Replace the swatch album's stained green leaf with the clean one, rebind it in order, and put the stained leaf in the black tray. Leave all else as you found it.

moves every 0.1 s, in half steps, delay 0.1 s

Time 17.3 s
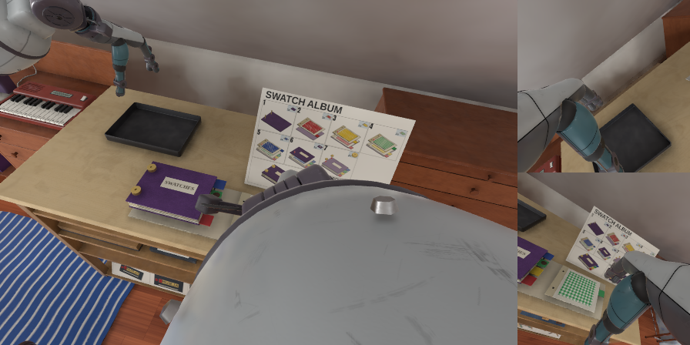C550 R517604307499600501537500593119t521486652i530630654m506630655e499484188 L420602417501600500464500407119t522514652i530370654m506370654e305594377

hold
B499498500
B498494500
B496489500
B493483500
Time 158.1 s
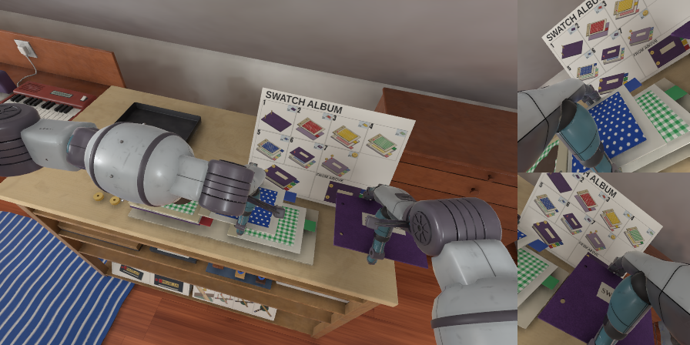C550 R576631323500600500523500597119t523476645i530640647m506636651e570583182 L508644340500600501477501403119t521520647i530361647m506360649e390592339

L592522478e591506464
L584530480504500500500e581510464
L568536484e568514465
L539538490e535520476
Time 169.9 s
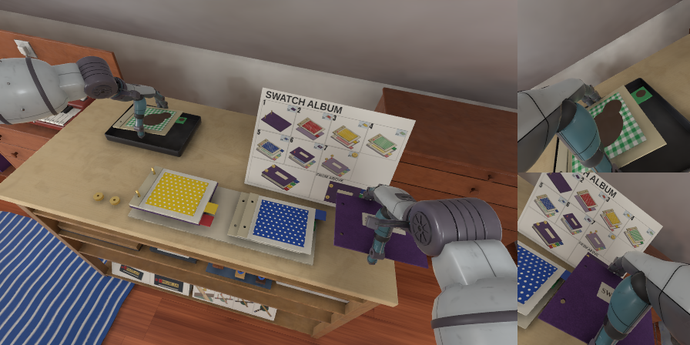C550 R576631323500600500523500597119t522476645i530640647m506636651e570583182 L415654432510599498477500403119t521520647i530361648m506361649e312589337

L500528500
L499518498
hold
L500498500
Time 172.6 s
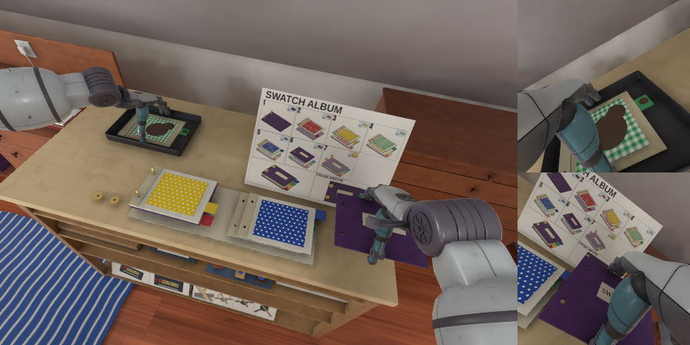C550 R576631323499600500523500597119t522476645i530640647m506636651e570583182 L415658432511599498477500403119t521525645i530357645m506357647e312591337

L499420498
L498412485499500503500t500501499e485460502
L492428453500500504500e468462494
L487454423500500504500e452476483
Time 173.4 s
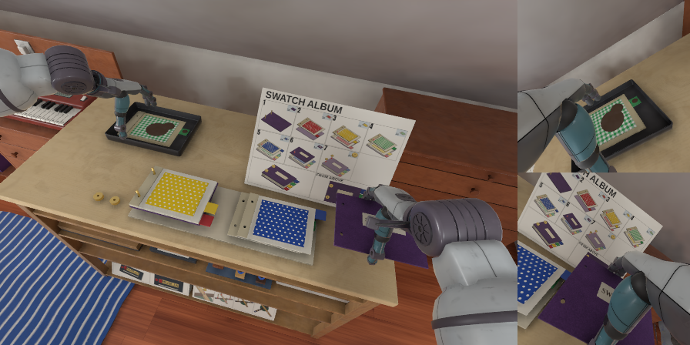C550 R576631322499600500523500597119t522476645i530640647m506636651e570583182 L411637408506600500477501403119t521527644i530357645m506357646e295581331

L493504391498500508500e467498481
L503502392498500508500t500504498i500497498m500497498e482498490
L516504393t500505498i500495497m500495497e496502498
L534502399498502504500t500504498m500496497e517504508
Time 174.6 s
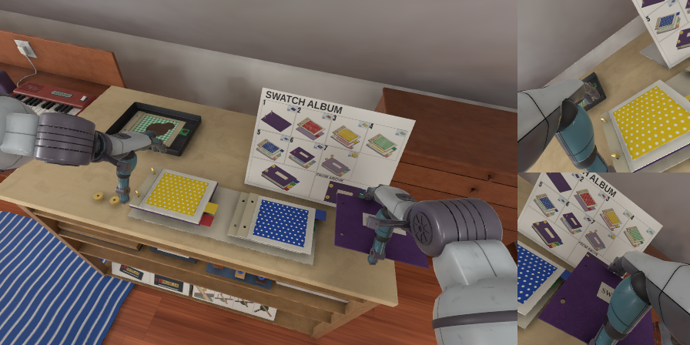C550 R576631323499600500523500597119t522476645i530640647m506636651e570583182 L433637358500600500476500403119t521531642i530353642m506352643e311587338

hold
hold
L517500497
L537502491
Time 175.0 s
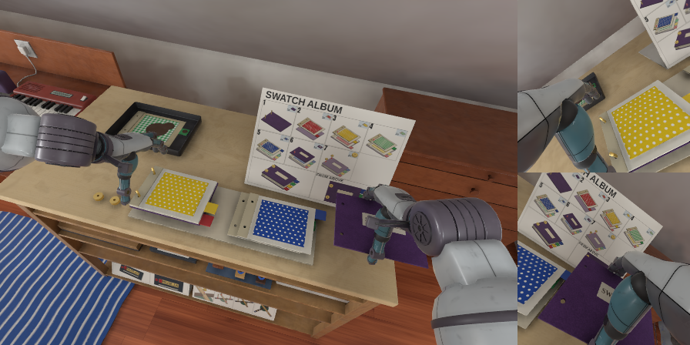C550 R576631323499600500523500597119t522476645i530640647m506636651e570583182 L433637358500600500476500403119t521531642i530353642m506352643e312587338

L560504486e562504520
L578506482e583506524
L589504480e595510523
L592504478e599512519
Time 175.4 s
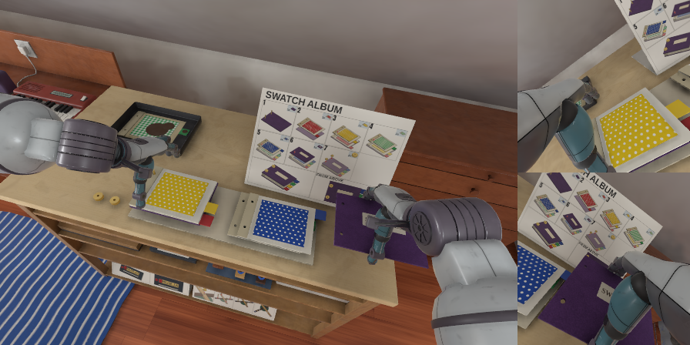C550 R576631322500600500523500597119t522476645i530640647m506636651e570583182 L447638354500600500476500403119t521531642i530353642m506352643e329589343

L595504478e601510515
L594504477e601510510
L592506478e598510505
L593504480502498499500e597506501
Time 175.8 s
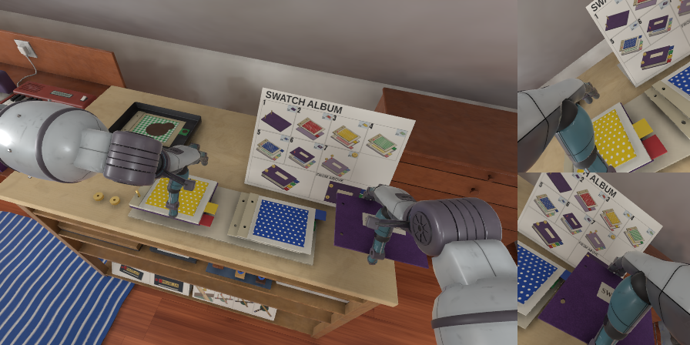C550 R576631322500600500523500597119t522476645i530640647m506636651e570583182 L468639349499600500476499403119t521531642i530353642m506352643e351591345

L594504477e597506496
L592504478e595506493
L588504478e588504490
L580504481e579504486
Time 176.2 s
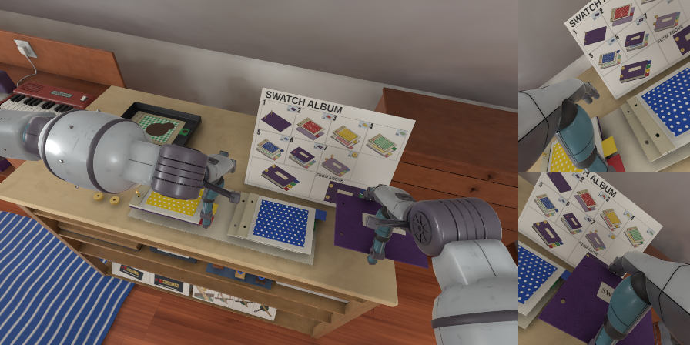C550 R576631322500600500523500597119t522476645i530640647m506636651e570583182 L488640345499600500477499403119t521531642i530353642m506352643e372592343

L559502485e556504488
L539502490e537502491
L518502496e517500497
hold
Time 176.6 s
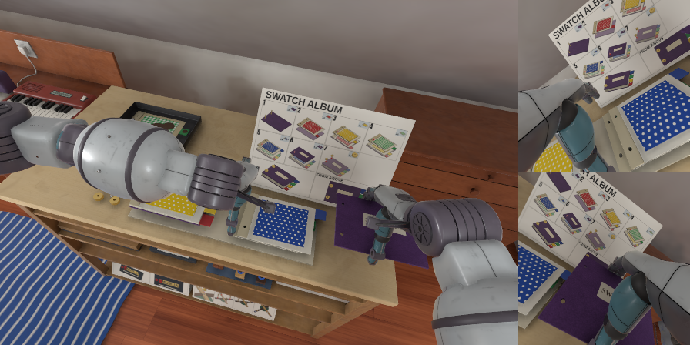C550 R576631322499600500523500597119t522476645i530640647m506636651e570583182 L500641341499600500477500403119t521531642i530353642m506352643e382592341

hold
hold
L518506496
L540516492
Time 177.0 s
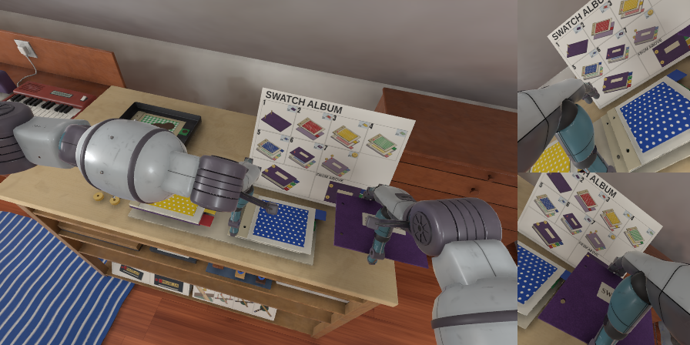C550 R576631323500600500523500597119t522476645i530640647m506636651e570583182 L501641342500600500477500403119t521531642i530353642m506352643e383592341

L564524486502500499500
L582532484503498498500e577508473
L588536483504498500500e585508466
L582538484e578512463
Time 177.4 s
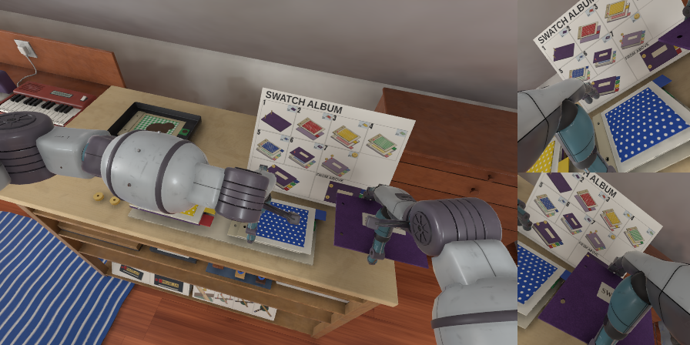C550 R576631323500600500523500597119t522476645i530640647m506636651e570583182 L516647338500600501478501402119t521531642i530353642m506352643e399595335

L554542488503500498500e549518472
L523544495e521520485
L504538500
L498526501
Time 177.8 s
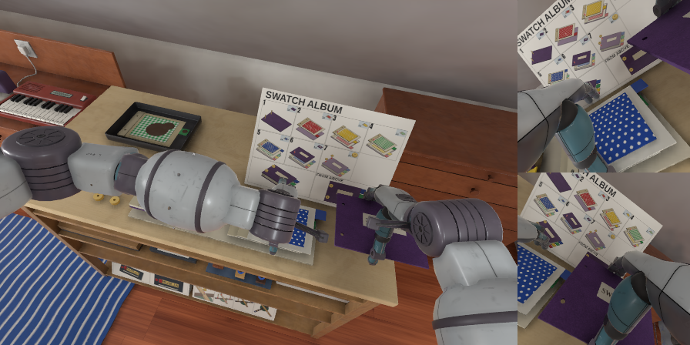C550 R576631322499600500523500597119t522476645i530640647m506636651e570583182 L525657336500600502478502402119t521531642i530353642m506352643e406599330

L498512501
L500504500
hold
Lt500498501i500503502m500502501
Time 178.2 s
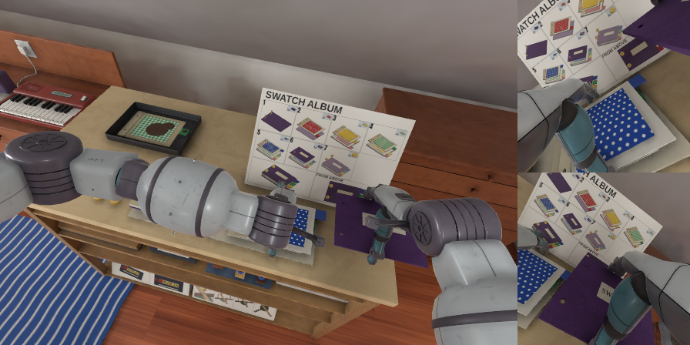C550 R576631322499600500523500597119t522476645i530640647m506636651e570583182 L525659336500600503478503402119t521531642i530353642m506352643e405600330

Lt500495503i500507504m500505504
Lt500495503i500507504
Li500505504m500505504
Li500503503m500505504
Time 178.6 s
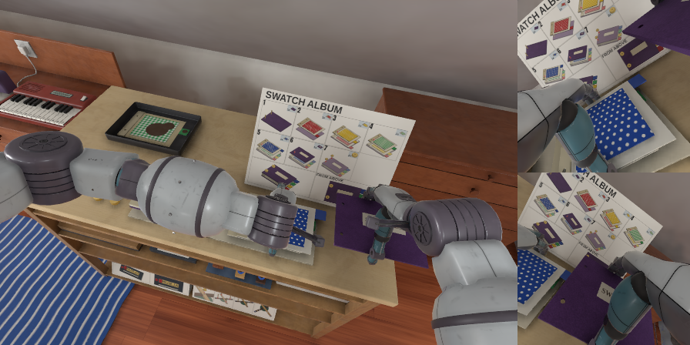C550 R576631323499600500523500597119t522476645i530640647m506636651e570583182 L525659336501600503478503402119t521527644i530359647m506357647e405600330

Lt500499501i500504503m500505504
Lt500497501i500501500m500506503
Lt500496502m500506503
Lt500499500i500504502m500502500
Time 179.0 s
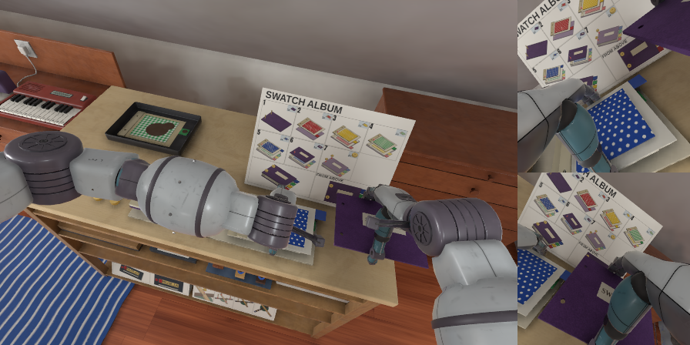C550 R576631323499600500523500597119t522476645i530640647m506636651e570583182 L525659337501600503478503402119t521525645i530360648m506362651e405600330

Lt500494502i499509504m500503500
Lt500488503i499513505m500505500
Lt500486504i499513504m500506501
hold
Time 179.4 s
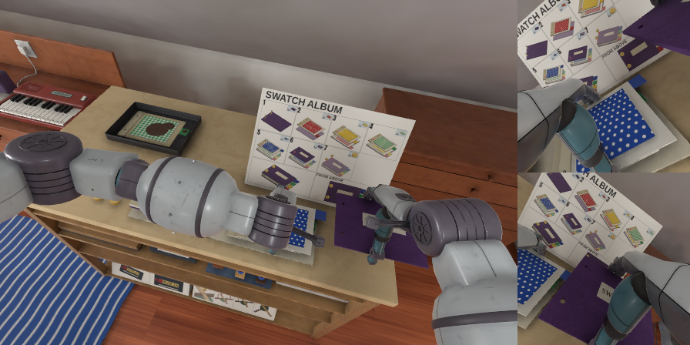C550 R576631322499600500523500597119t522476645i530640647m506636651e570583182 L525659336501600503478503402119t522522646i530362649m506363651e405600330

Li500513504m500507501
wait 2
L500484500
L500462500
L498436501t498490503e500466512
L491420501e495458515
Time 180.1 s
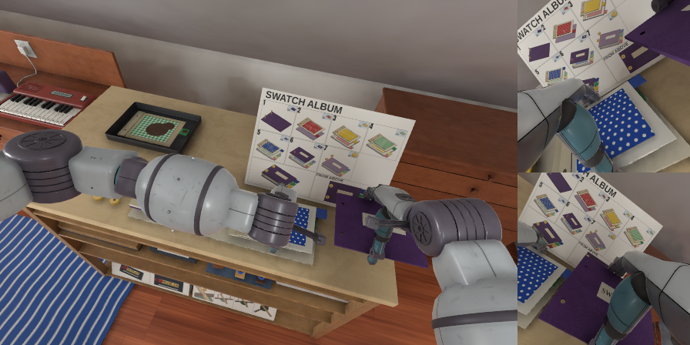C550 R576631323499600500523500597119t522476645i530640647m506636651e570583182 L525654336501600503478503402119t522521647i530362649m506362650e405596331

L466424507e472464522
L437442513e442476532
L416470520e422490534
L408490522e410500533
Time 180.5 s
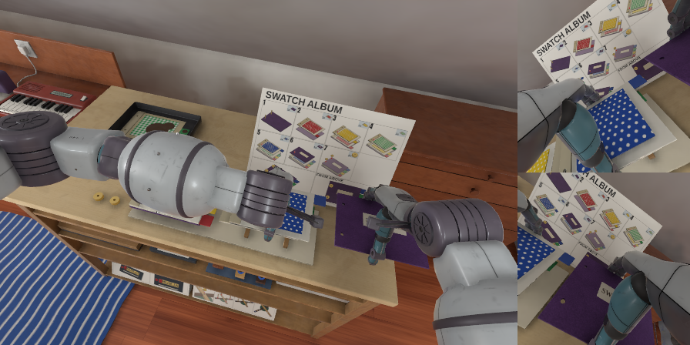C550 R576631322499600500523500597119t522476645i530640647m506636651e570583182 L516639338501600503478503402119t522522647i530362649m506363650e394591338

L403502523498502501500e402504528
L402504521498502501500e402504524
L402502521e401502519
L404504520498500501500e402502514
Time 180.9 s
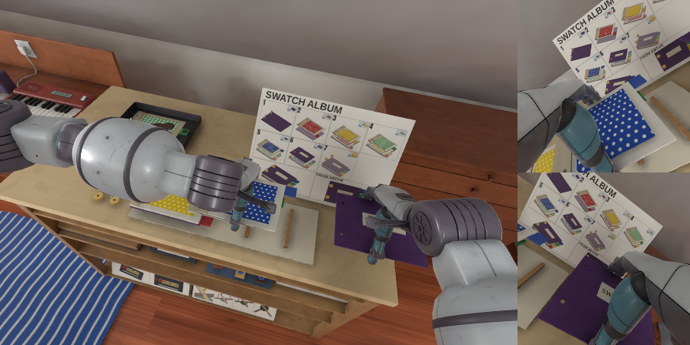C550 R576631323499600500523500597119t522476645i530640647m506636651e570583182 L492639344502600503477503403119t522522647i530362649m506363650e373592343

L409502521e409500509
L417504519498500501500e414500506
L437504513t498490503e436500502
L459500509500500500500e455498500
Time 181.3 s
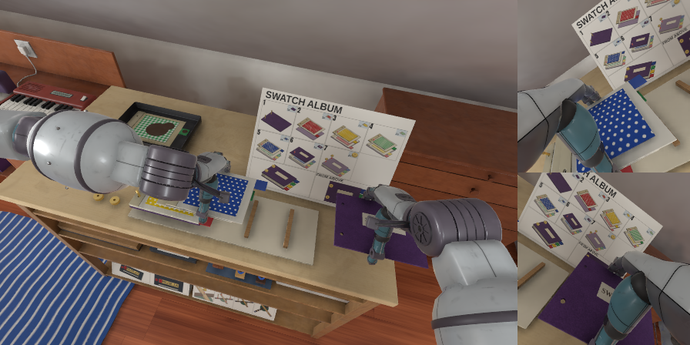C550 R576631323499600500523500597119t522476645i530640647m506636651e570583182 L476640348502600503477503403119t522522647i530362649m506363650e354592345

L480498505e477496500
L494500501
hold
hold
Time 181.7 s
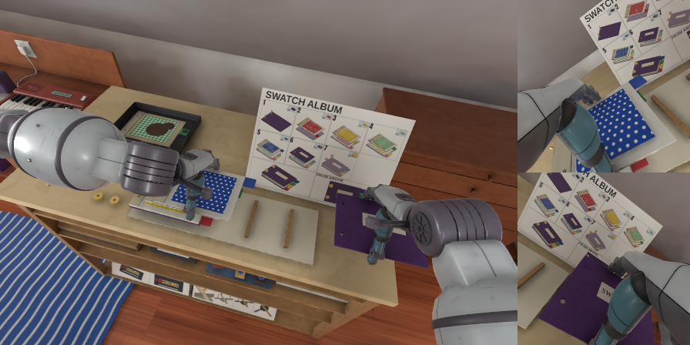C550 R576631322499600500523500597119t522476645i530640647m506636651e570583182 L472640349502600503477503403119t521523647i530362649m506363650e351592345

L483504503501500506500
L463510509502500511500
L449514513502500515500
L445518513503500517500e472488501
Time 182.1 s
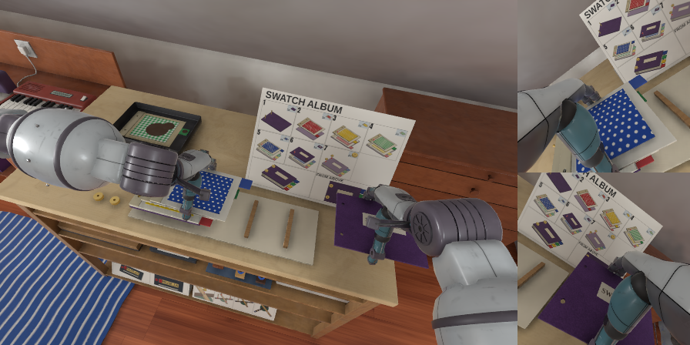C550 R576631323499600500523500597119t522476645i530640647m506636651e570583182 L465642351495600504477503403119t521523647i530362649m506363650e348591345

L457518510504500514500e475492501
L474518507501500509500e486498500
L488512503
L497502502501500502500
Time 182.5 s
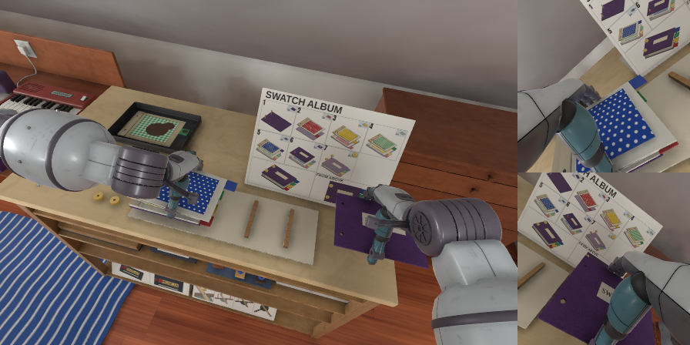C550 R576631323499600500523500597119t522476645i530640647m506636651e570583182 L458646352489599506476503403119t521523647i530362649m506363650e344590345

L500500500501500502500
hold
Lt499491502m501507502
L498504501
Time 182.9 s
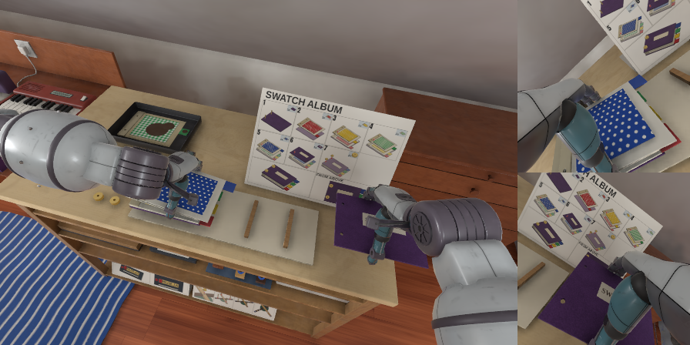C550 R576631323499600500523500597119t522476645i530640647m506636651e570583182 L458646352488599506476503403119t521523647i530362649m506363651e345590345

L497510499
L497512499
L500510500
L500506500
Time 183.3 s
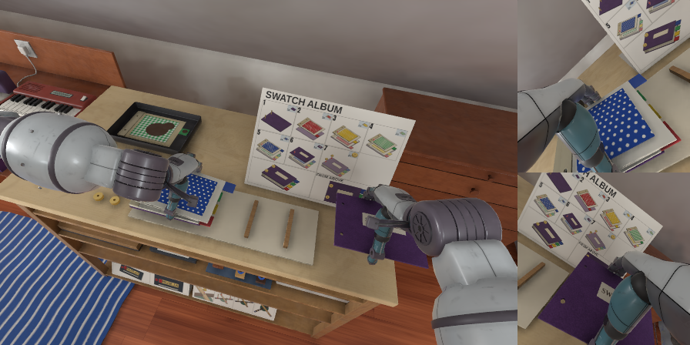C550 R576631323499600500523500597119t522476645i530640647m506636651e570583182 L458648352488599506476503403119t521522647i530362649m506363651e344592344

hold
hold
L500500500500500496500
L500502500499500491500
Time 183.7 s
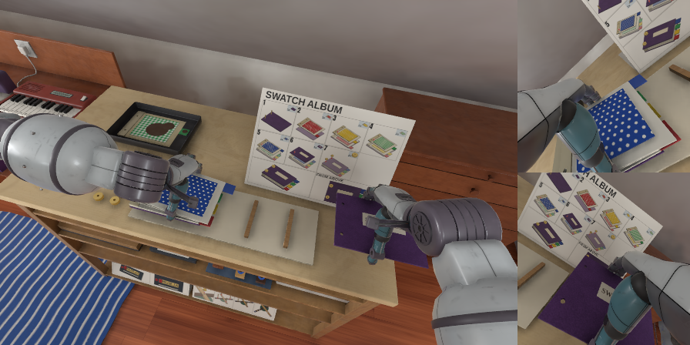C550 R576631323499600500523500597119t522476645i530640647m506636651e570583182 L458649352490599506476503403119t521522647i531362649m506363651e343592344

L499506498497500488500
L499506498496500486500
L499506498497500488500t500492502i499514504m500508501
L500504500498500489500
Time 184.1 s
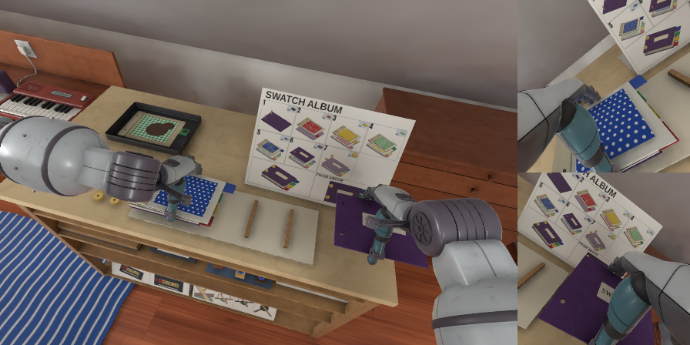C550 R576631323499600500523500597119t522476645i530640647m506636651e570583182 L458650352498600504477503403119t521522647i530362649m506363651e338595343

L500502500
hold
hold
hold
L500500500t499496501i499507503m500504501
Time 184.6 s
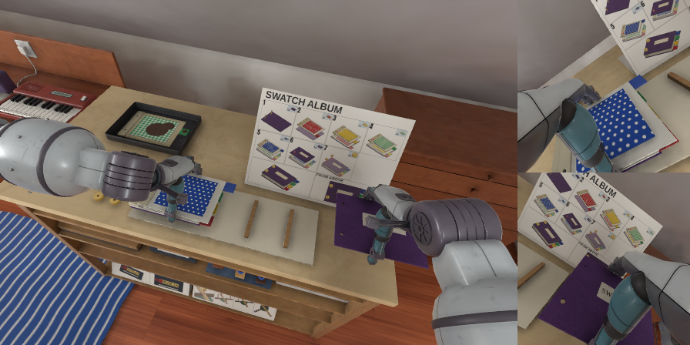C550 R576631323499600500523500597119t522476645i530640647m506636651e570583182 L458650352501600503476503403119t521522647i530362649m506363651e337596342

Lt501500500i500500501m500500501
Lt500501500i500499500m500499500
Lt500501499i500500499m500499499
Li500500499
Lt498501499i500500499m500499499
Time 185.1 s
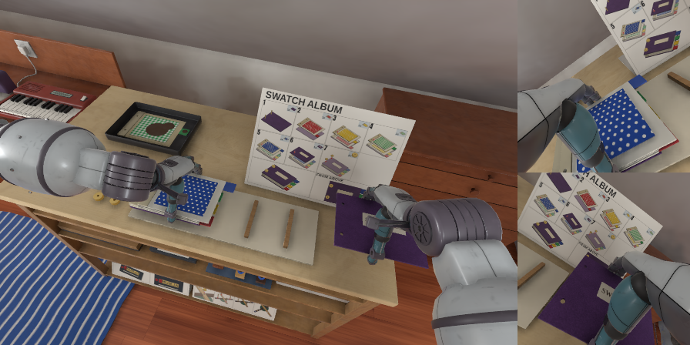C550 R576631323499600500523500597119t522476645i530640647m506636651e570583182 L458650352501600503477503403119t521524646i530360648m506361650e337596342

Lt501505497i500495496m500495496
Lt500509495i500491493m500491493
Lt501508495i500493495
Lt500503498
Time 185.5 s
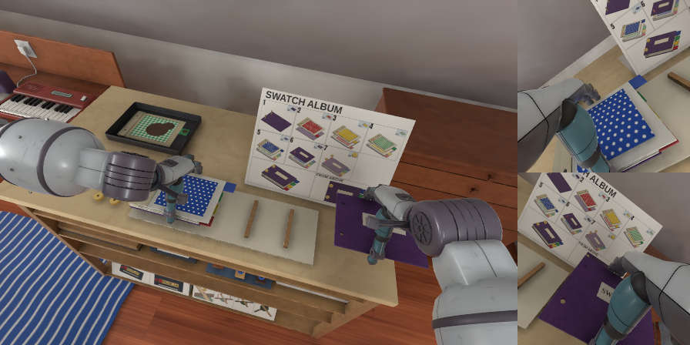C550 R576631322499600500523500597119t522476645i530640647m506636651e570583182 L458650352501600503477503403119t521531642i530354643m506355645e337596342

hold
hold
Lt500499500
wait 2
L505500497e507494503
L513500494
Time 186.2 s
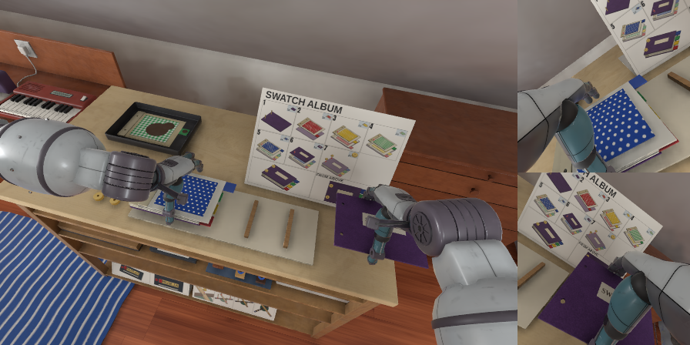C550 R576631323499600500523500597119t522476645i530640647m506636651e570583182 L458650352501600503477503403119t521531641i531352642m506352643e337595343

L516498495498500501500
L514498496
L508498497
hold
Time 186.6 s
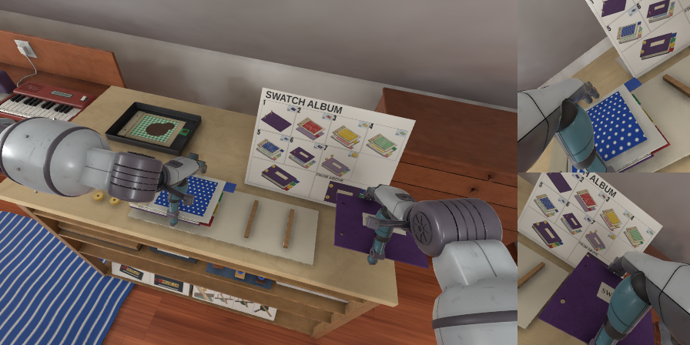C550 R576631322499600500523500597119t522476645i530640647m506636651e570583182 L461650351500600502477502403119t521531641i531352642m506352643e341595343

hold
Lt500496503i499504503m500504503
Lt501495503i499505504m500506504
Li500505504
Li500505504m500505504
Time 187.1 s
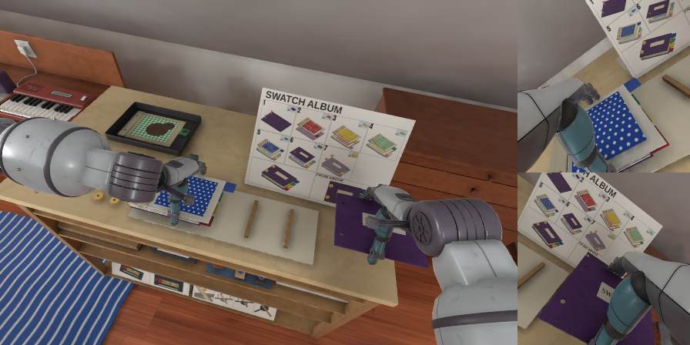C550 R576631323499600500523500597119t522476645i530640647m506636651e570583182 L461650351500600502477502403119t522527644i530357645m506357647e340595343

L500500500t500499501i500506504m500505504
Lt500499501i500506504m500505503
Lt500497502i500502501m500506503
Lm500501500
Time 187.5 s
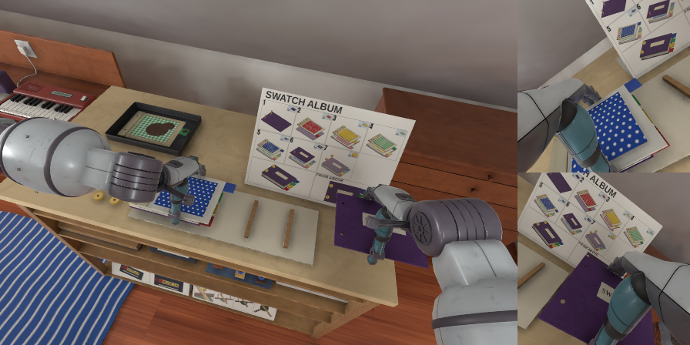C550 R576631323499600500523500597119t522476645i530640647m506636651e570583182 L461650351500600502477502403119t522525645i530361649m506362650e340595343

Lt500499500i500505502m500501500
Lt500495501i500509503m500503500
Lt500490503i500512504m500506501
Lt500489504
hold
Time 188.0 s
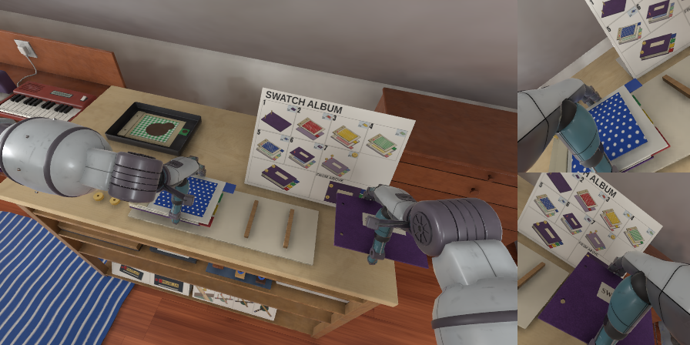C550 R576631323499600500523500597119t522476645i530640647m506636651e570583182 L461650351500600503477503403119t522523646i530363649m506363650e340595343

Lm500505501
hold
Li499511504
hold
L500494500
L500478500500500504500
L492468503503498508500
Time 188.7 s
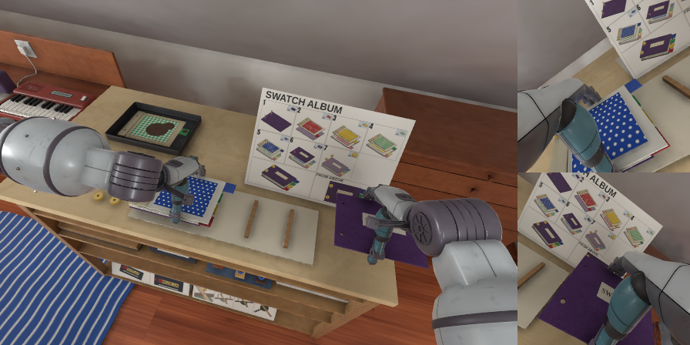C550 R576631323499600500523500597119t522476645i530640647m506636651e570583182 L461648351499600502476502403119t522522647i530363649m506363650e341594343

L476470503503498508500
L467484504e478480502
L473498505
L483504503
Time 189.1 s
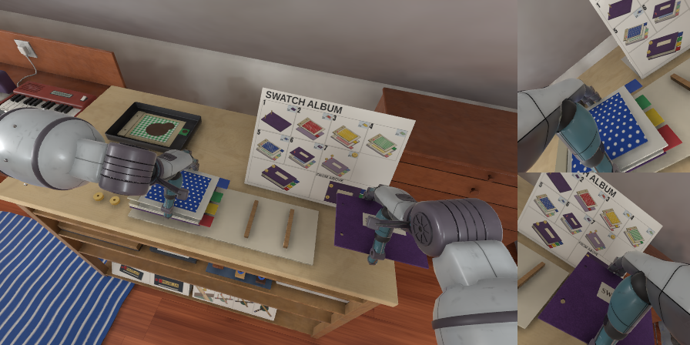C550 R576631322499600500523500597119t522476645i530640647m506636651e570583182 L455644352496600504477503403119t522522647i530362649m506363650e337591344

L494504501t499492502
hold
hold
hold
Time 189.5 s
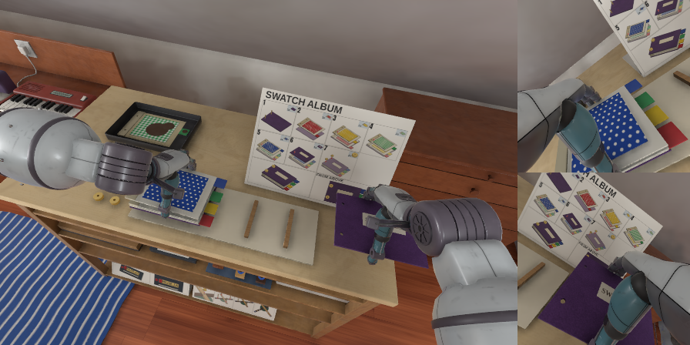C550 R576631322499600500523500597119t522476645i530640647m506636651e570583182 L455645352496600504477502403119t522522647i530362649m506363650e337591344

L500502500500500504500
L501506502501500506500
L502508503
L501510502501500502500
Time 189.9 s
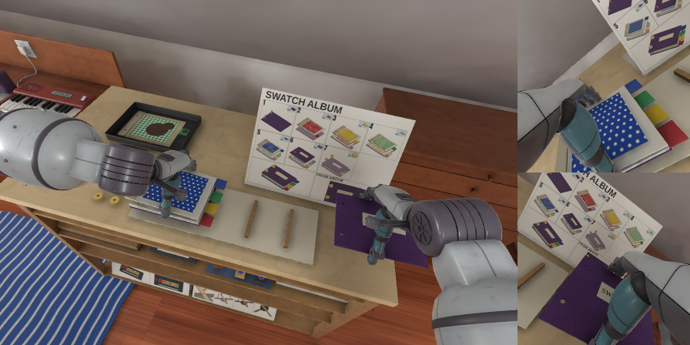C550 R576631323499600500523500597119t522476645i530640647m506636651e570583182 L455646353493600504477502403119t522522647i530362649m506363650e338591344

L500510500
L499510498
hold
L500502500
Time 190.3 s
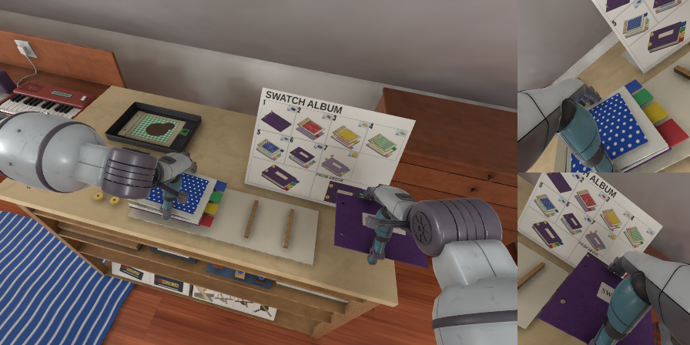C550 R576631323499600500523500597119t522476645i530640647m506636651e570583182 L455648353493600505477503403119t522522647i530362649m506363650e338592344

Lt498493502i500512504m500506502
hold
L500500500
L500490500500502496500
L502478499498502489500
L514476496497500488500
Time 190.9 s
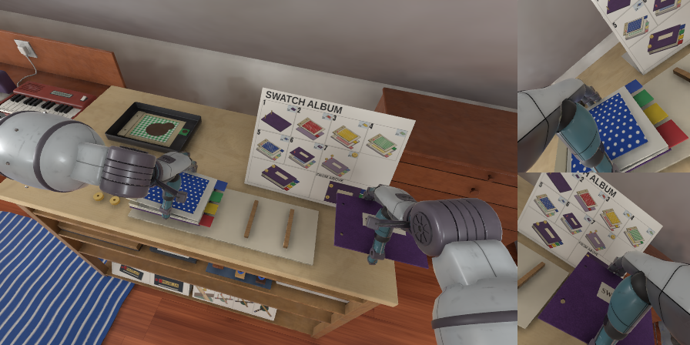C550 R576631323499600500523500597119t522476645i530640647m506636651e570583182 L455645353496600504476503403119t521523647i530363649m506363651e336592343

L531482493499498491500e518498503
L549492488500500496500e544498506
L558500487e555504506
L552504489e554506504
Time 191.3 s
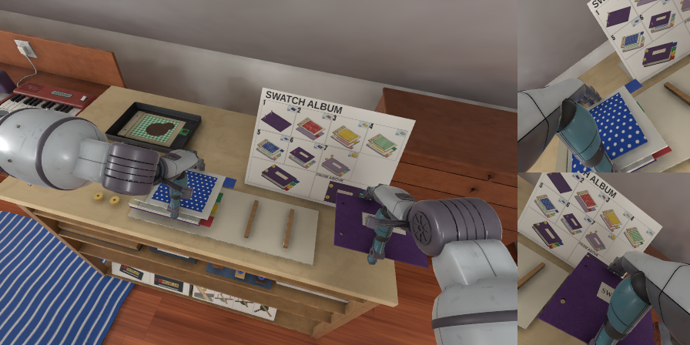C550 R576631322500600500523500597119t522476645i530640647m506636651e570583182 L465644350500600503477503403119t521523647i530363649m506363651e344592344

L537500491e539504502
L518498496e517502501
Le507500500
hold
